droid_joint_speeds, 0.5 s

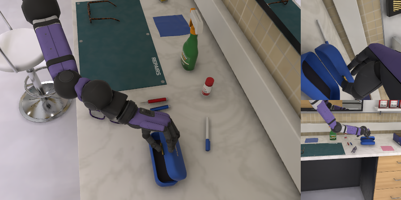R joints -14 28 57 -44 -23 -39, 582 334 97, 55 25 -80, 3 95 32, 23, tips 15 26 122, 20 67 123, 4 63 123, -12 59 119, -28 60 107. Torso joints 447. Base. Camera 865 204 721, -57 15 -81, 21 98 4

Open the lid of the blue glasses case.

[-0.35, 0.14, 0.09, 0.53, -0.75, -0.29, 0.91, 0.000, 0.000, 0.000, 0.000, 0.000, 0.000, 0.000, 0.000, 0.000, 0.000, 0.000, 0.000, 0.000, 0.000, 0.000, 0.000, 0.000, 0.000, 0.000]
